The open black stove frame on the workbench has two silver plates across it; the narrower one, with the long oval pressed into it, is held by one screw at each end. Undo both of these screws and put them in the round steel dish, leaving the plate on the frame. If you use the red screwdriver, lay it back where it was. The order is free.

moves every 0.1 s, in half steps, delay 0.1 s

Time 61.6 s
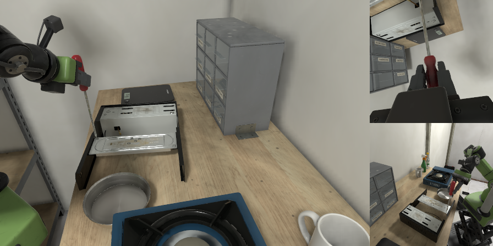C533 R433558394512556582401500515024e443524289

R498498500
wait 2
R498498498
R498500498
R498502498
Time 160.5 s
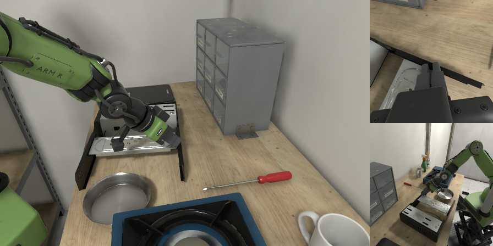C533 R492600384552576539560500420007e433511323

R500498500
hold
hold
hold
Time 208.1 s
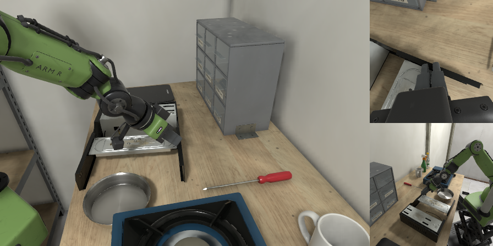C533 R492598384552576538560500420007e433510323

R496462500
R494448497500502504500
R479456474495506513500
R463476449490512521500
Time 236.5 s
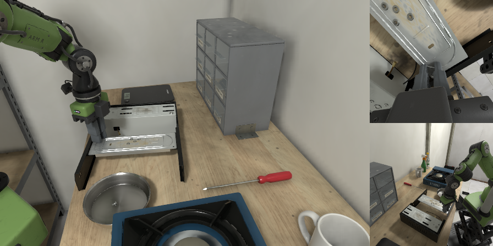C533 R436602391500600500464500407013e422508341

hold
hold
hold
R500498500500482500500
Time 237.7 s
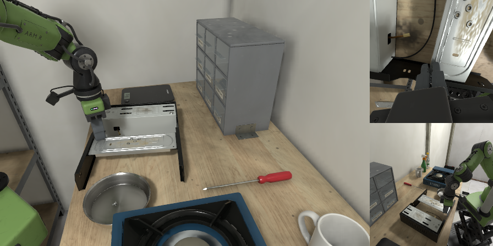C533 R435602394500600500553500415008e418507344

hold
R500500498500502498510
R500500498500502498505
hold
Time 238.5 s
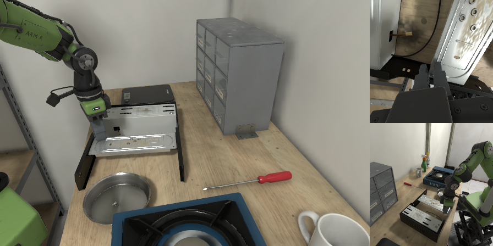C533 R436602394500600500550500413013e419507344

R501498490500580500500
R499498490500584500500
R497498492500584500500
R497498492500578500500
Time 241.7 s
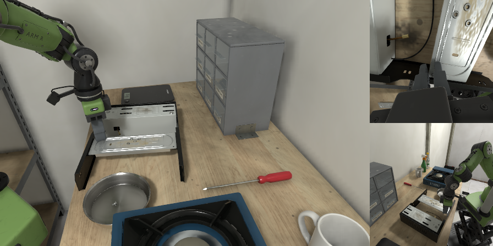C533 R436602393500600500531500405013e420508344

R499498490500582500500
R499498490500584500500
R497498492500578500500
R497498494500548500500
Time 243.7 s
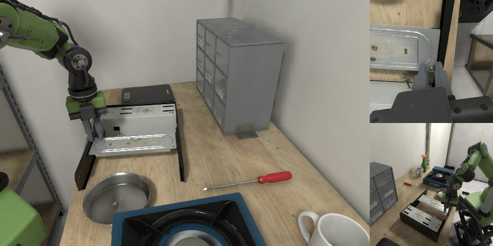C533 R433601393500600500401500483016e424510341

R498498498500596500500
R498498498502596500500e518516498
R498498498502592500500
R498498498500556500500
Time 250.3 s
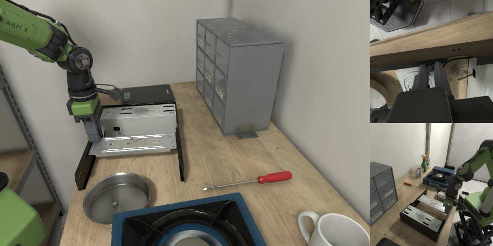C533 R433602392500600500507500600015e410503347

R500500498500602500500
R498500498500604500500
R496500500500604500500
R498500500500604500500
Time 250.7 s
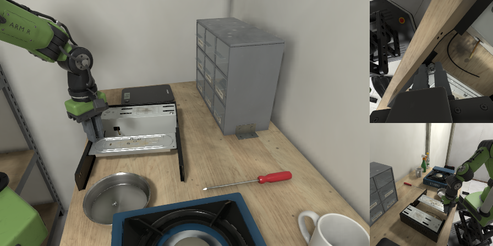C533 R433602392500600500575500566015e412504345

R498500500500604500500e518508494
R500500498500604500500
R500500498500602500500
R498500500500602498500
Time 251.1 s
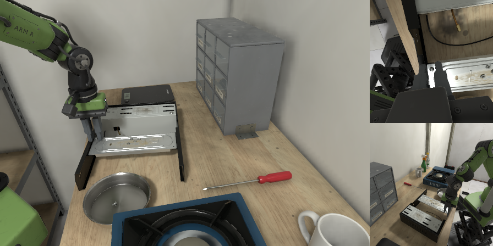C533 R433602392500600500600500495015e415505344

R498500500500604498500
R500500498502604500500
R500500498502604500500
R500500500500602500500
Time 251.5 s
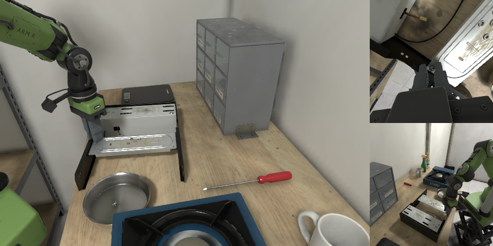C533 R433602392500600500567500426015e417506343

R498500502500602500500
R498500500500604500500
R500500498500604500500
R500500498502604500500
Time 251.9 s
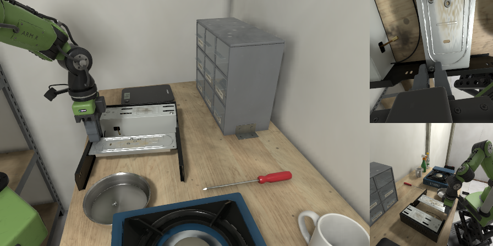C533 R433602392500600500496500400015e420507343

R500500498502604498500
R498500498500602500500
R498500500500602500500e518516500
R498500500500604500500
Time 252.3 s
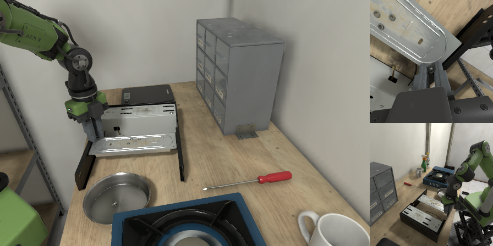C533 R433602392500600500427500431015e423509342

R498500500502604500500
R498500500502604500500
R496500500500602500500
R496500500500602500500
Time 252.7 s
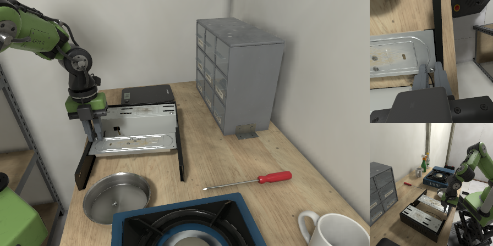C533 R433602392500600500400500502015e425511341

R498500500500604500500
R498500500500596500500
R498500500500560500500
R498500498500522498500
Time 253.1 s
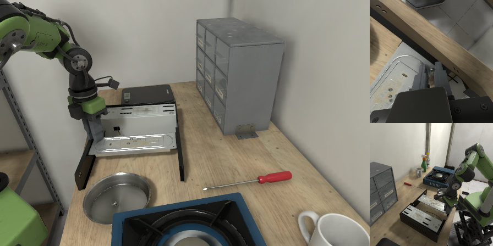C533 R433602392500600500421500561015e428513341

hold
hold
R500500498500498500485
hold
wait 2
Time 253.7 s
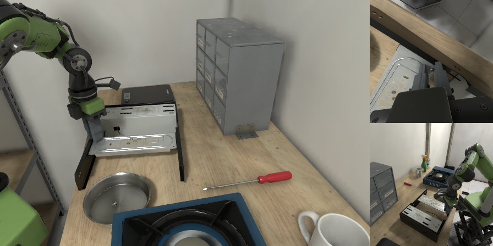C533 R433602392500600500422500563015e428513341

R500500498
R500500498500500500500
R500500498500494500500
R500500498500456500500
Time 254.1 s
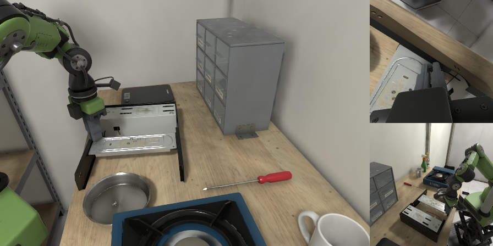C533 R433602392500600500422500563008e427513341

R500500498500416500500
R500500498500400498500
R498500498500396498500e492494503
R498500498500394500500
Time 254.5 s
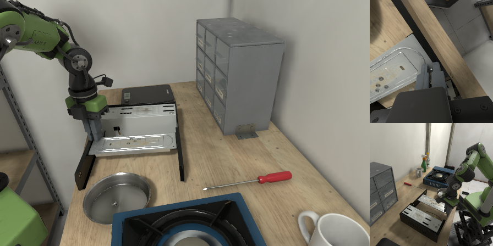C533 R433602392501600500400501509008e425511341

R498500498500394502500
R498500498500394500500
R498500498500394500500
R498500498498394500500
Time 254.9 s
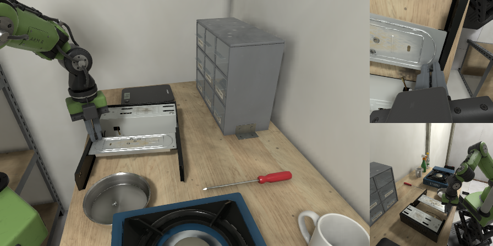C533 R433602392500600501423501436008e423509341

R498500498498394500500
R498500498500394500500
R498500498500394500500
R498500496500394500500
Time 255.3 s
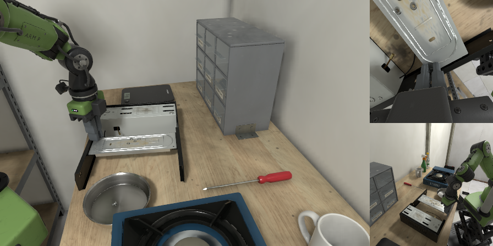C533 R433602393500600501490501400008e420507342

R498500496500394500500
R498500496498394498500
R498500496498394498500
R498500496498394500500
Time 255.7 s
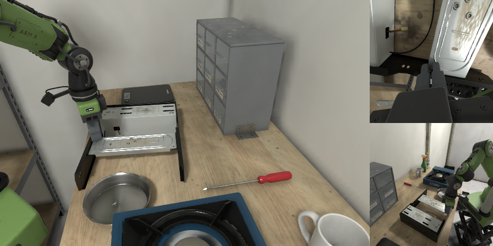C533 R433602393501600500563500422008e417506343

R498500496498394500500
R498500496498394500500
R498500496500396500500
R498500496500394500500
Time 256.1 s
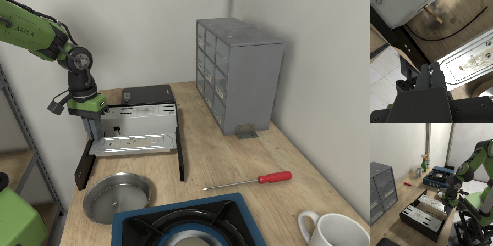C533 R433602393500600500599500489008e414504344

R498502496498394498500
R498502496498394498500
R500502496498394500500
R500502496500396500500
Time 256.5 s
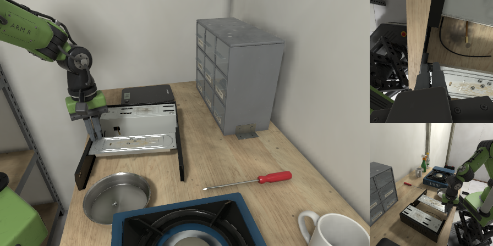C533 R433602393501600500579499562008e411504345

R500502496500396500500
R500502496500394500500e498502504
R500502496498394500500
R500502496500394498500
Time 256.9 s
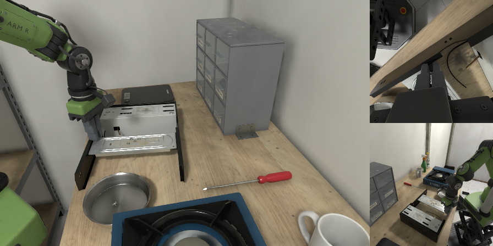C533 R433601393500600500513500599008e410503346

R500502496500402498500
R500502498500438500500
hold
R500502498500494500500
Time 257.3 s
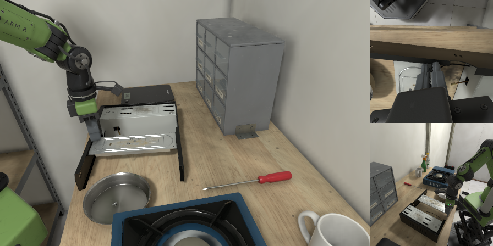C533 R433601392500600500458500591008e409503347

hold
hold
R500502498500500500510
R500502498500500500507
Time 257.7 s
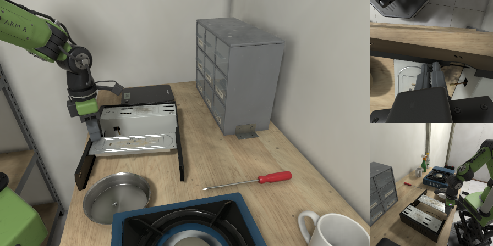C533 R433601392500600500458500591008e408503347

hold
hold
R500502498500498500500
hold
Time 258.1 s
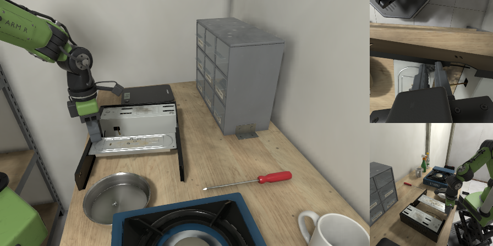C533 R433602392500600500458500591015e409503347

hold
R500500498
R502498498500506500500
R502498498500542500500
R500498498500582500500
R500498498500602500500
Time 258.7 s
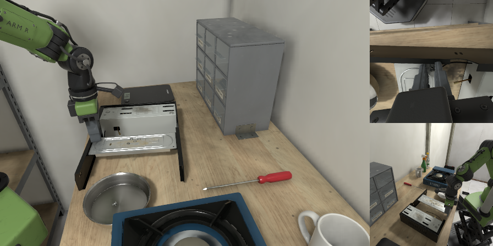C533 R433602392500600500488500599015e410503346

R500498498500604500500
R500498498500604500500
R498498498500604500500
R498498498500606500500
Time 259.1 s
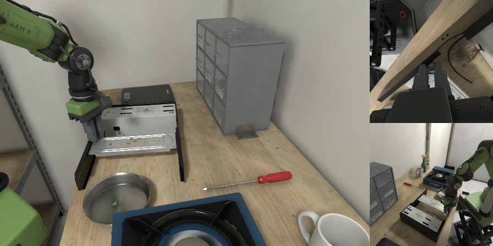C533 R433602392500600500562500579015e412504345

R498498500500606500500
R498498500500604500500
R498498498500604500500
R500498498500604500500
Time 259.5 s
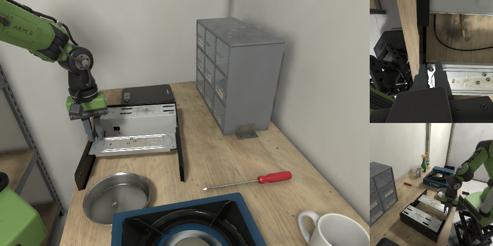C533 R433602392500600500599500511015e414504344

R498498498500604500500
R498498498500606500500
R498498498500606500500e518510496
R500498498500604500500
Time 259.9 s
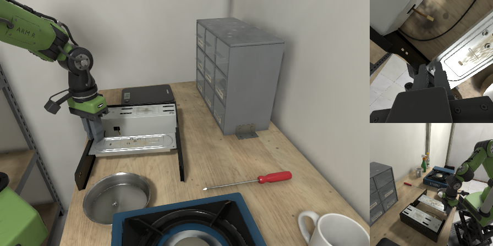C533 R433602392500600500578500437015e417506343

R500498498500604500500
R498498500500604500500
R498498500500604500500
R498498498500604500500
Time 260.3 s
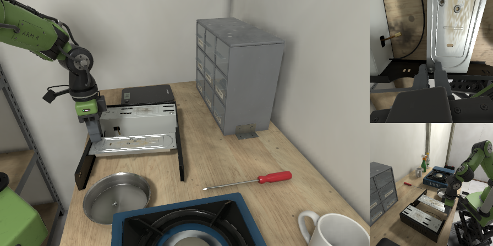C533 R433602392500600500511500401015e420507342

R500498498500606500500
R498498498500606500500
R498498498500604498500
R498498498500604498500
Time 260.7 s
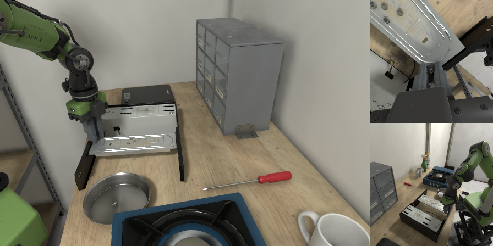C533 R433602392500600499437500422015e422509342

R498498500500604500500
R500498498500606500500e520516498
R500498498500606500500
R498498498500604500500
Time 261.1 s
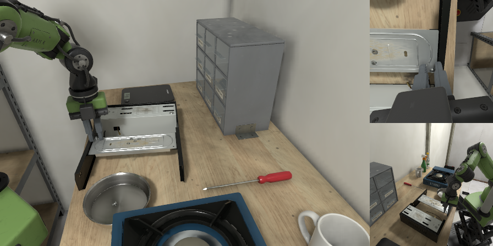C533 R433602392499600500400499490015e426512341

R498498498500604498500
R498498498500604498500
R498498498500598500500
R498498500500562500500
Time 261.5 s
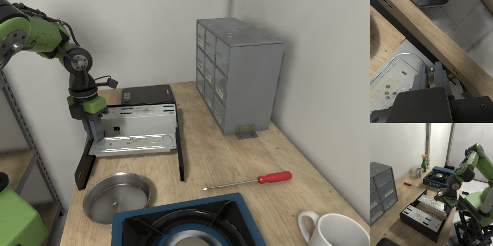C533 R433602392500600500422500562015e428514341

hold
R498498498
hold
R498498498500500500485
hold
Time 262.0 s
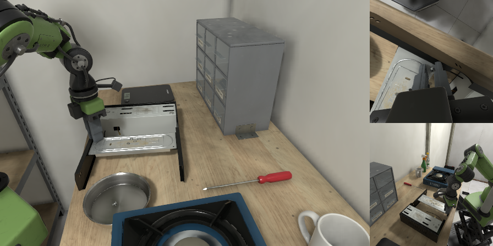C533 R433602392500600500428500569015e428514341

hold
hold
R500498498
hold
R500498498500492500500
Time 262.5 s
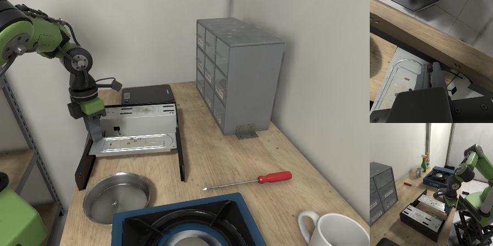C533 R433602392500600499428500569008e428514341

R500498498500456500500
R500498498500418498500
R500498498502400500500
R500498498500396500500
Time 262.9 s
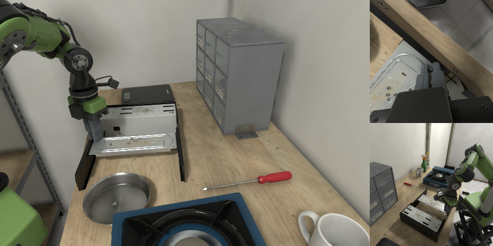C533 R433602392500600499406500534008e426512341

R500498498500396500500
R498498498500394500500e492494503
R498498498500394500500
R498498498500396500500
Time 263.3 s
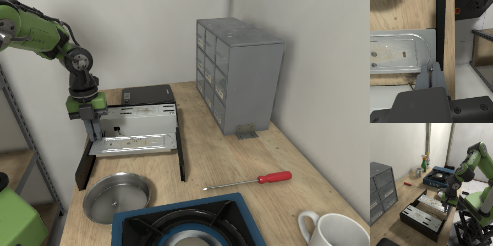C533 R433602392500600500410500457008e424510342

R498500498500396500500
R498500498500396500500
R498500498500396502500
R498500498498394500500
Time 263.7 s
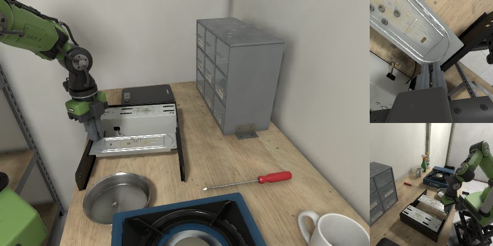C533 R433602392500600500467500406008e421508342

R498500498500396500500
R498500498500396500500
R498500498500396500500
R498500498498394500500
